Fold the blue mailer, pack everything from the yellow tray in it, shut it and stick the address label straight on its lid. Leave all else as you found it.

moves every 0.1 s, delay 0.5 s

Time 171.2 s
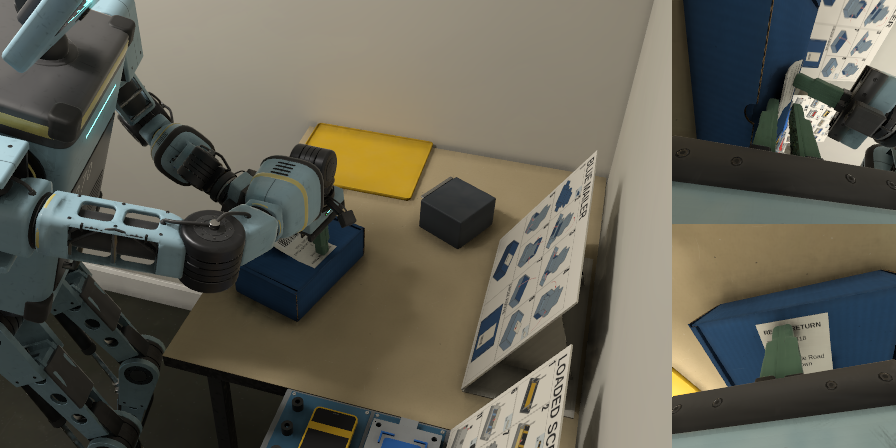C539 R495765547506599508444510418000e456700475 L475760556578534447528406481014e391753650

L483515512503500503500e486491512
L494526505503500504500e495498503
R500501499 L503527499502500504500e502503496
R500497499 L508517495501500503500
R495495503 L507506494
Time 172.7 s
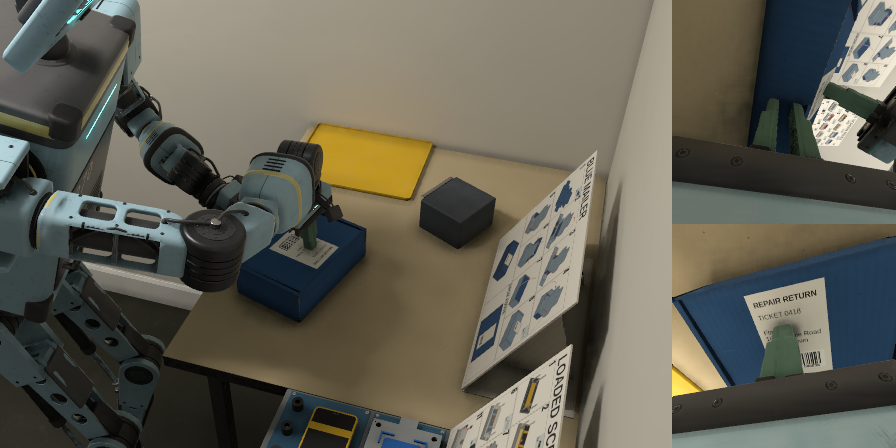C539 R489765551506599508444510418000e456701476 L467771562575542449535409477014e383750655

R497504502 L504500498
R492504505
R486504509
R483505512
R482505513
R481505513
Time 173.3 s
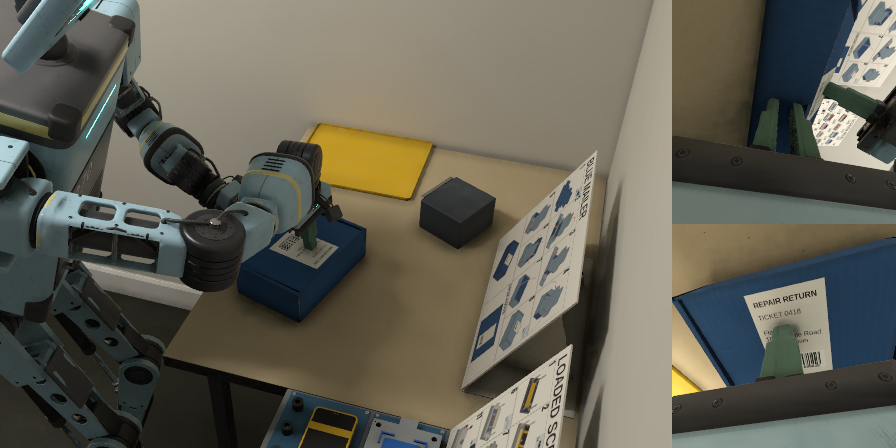C539 R489765551507599508444510418000e456701476 L467771562575542449535409477014e383750655

R481505512
R481505512
R483505512
R488505509
hold
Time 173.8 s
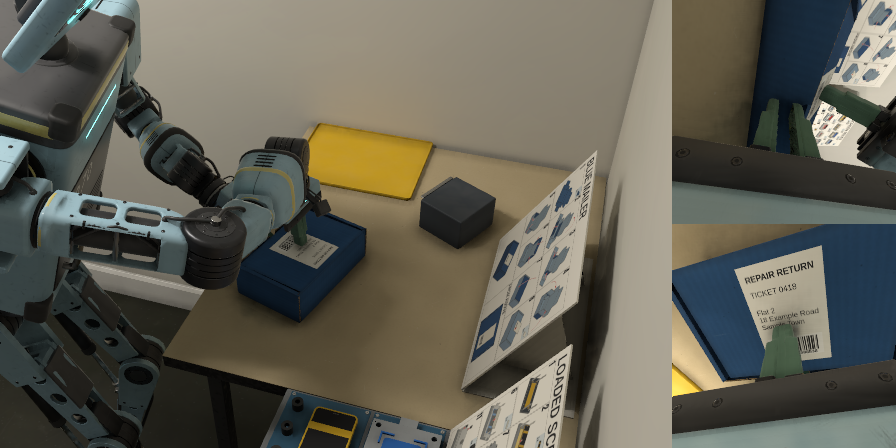C539 R483765555508599507445510417000e456701478 L467770562575542449535409477014e384750654

hold
R496504502
hold
R497503502
R497496502
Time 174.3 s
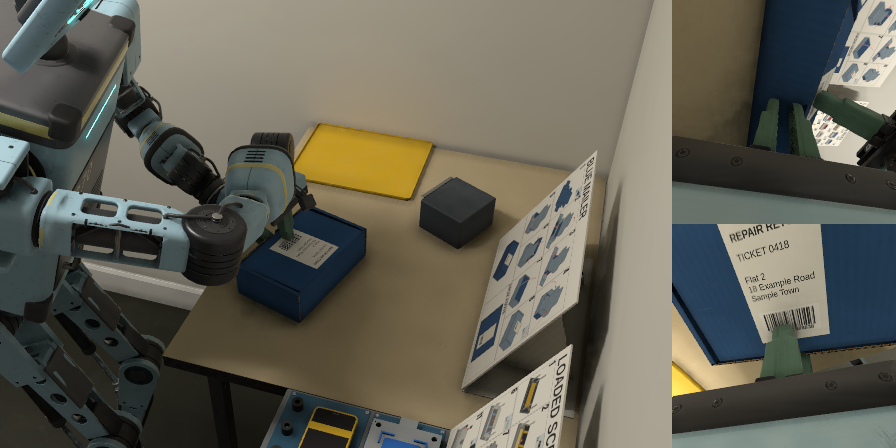C539 R477766559508599507445510417000e456702481 L467770562575542449535409477014e384750654

R496487500 L502500502500500500536
R494472490501500501500 L499496517499504499500
R489462479501500501540 L496492534498509497500
R483468469501500500540 L501491542497511496500
R478480460502500499540 L508492540497512496500
R475489454502500498540 L510493531498509497500
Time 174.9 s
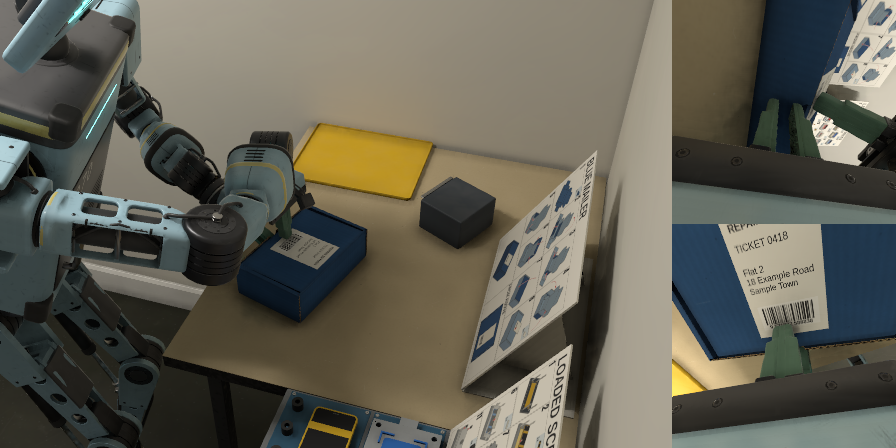C539 R476764560506599508445510417000e456702481 L467770562575542449535409477014e384750654

R475491453502500498531 L509495520499506498500
R475492453502500499500 L504498510499503499500
R475492454503500499500
R474492454503500499500
R475493455502500499500e471493452
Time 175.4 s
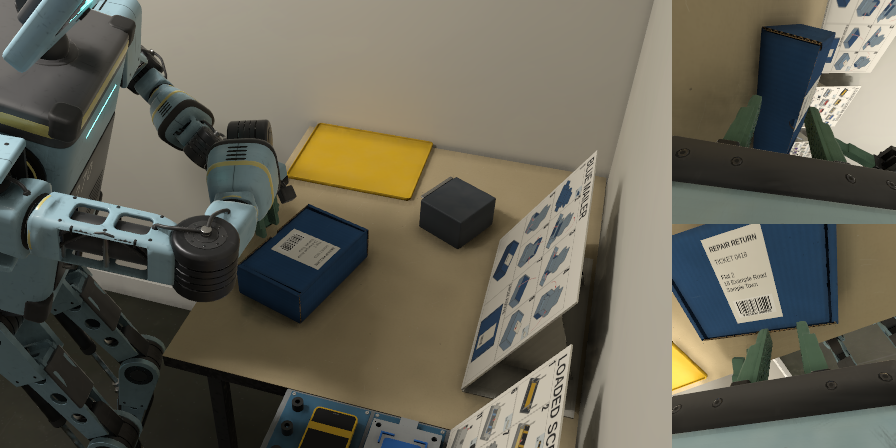C539 R468750545507599511445513418036e456695465 L469767580568536436526407475050e385732673

R481495465501500499500
R487496477501500500500
R493498489
hold
hold
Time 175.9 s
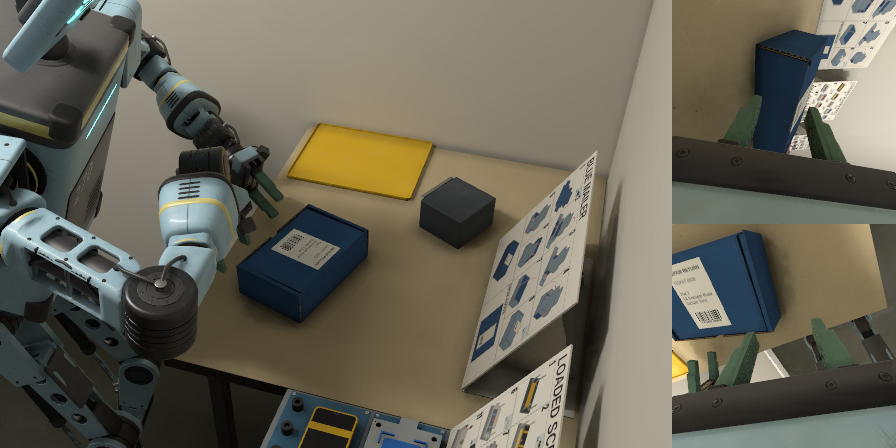C539 R454745520511598516445520418060e445693437 L470766583565534432523406475050e387725677

hold
hold
hold
hold
hold
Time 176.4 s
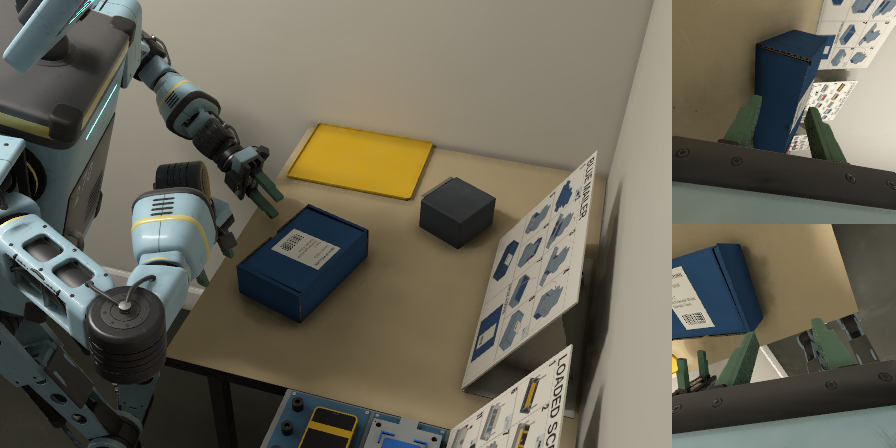C539 R449744512511598518446521419060e437691425 L470766583566534433523406475050e387725677

hold
hold
hold
hold
hold
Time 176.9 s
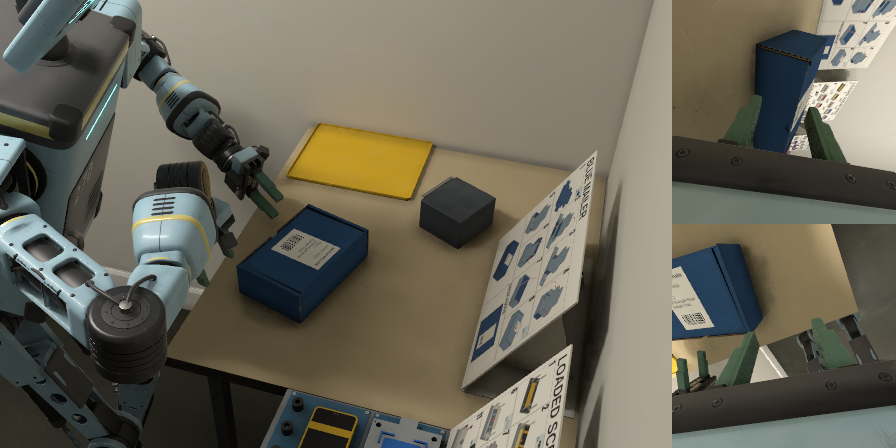C539 R450744512511598517446521419060e437691425 L470766583566534433523406475050e387725677

hold
hold
hold
hold
hold
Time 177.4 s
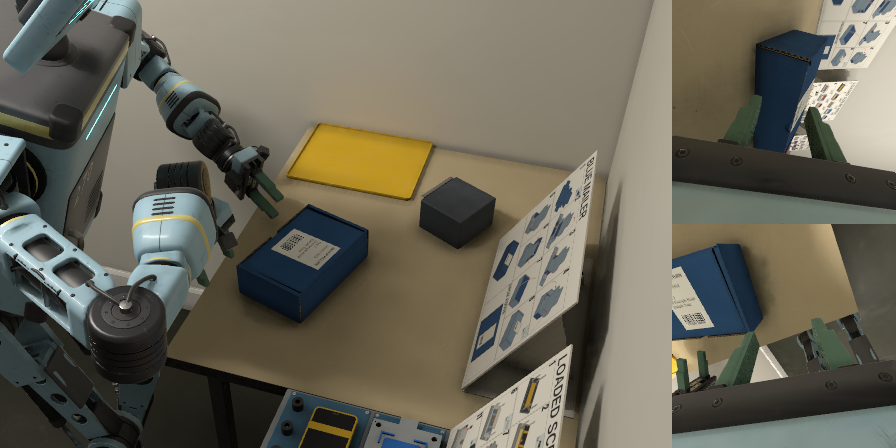C539 R450744512511598517446521419060e437691425 L470766583566534433523406475050e387725677

done
